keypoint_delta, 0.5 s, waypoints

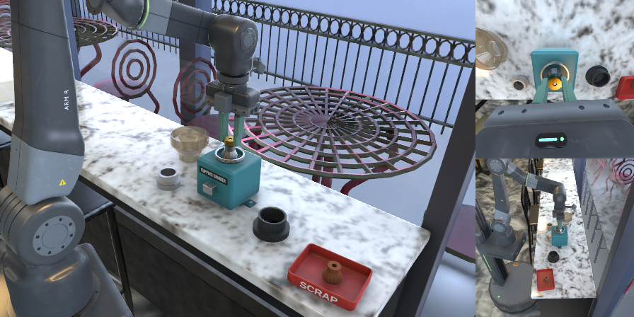R 3 427 848, 0 100 0, 83 0 -56, 26. Camera 574, 2 49 87, 100 -4 0

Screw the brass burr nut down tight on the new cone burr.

R500500500540501494459501506
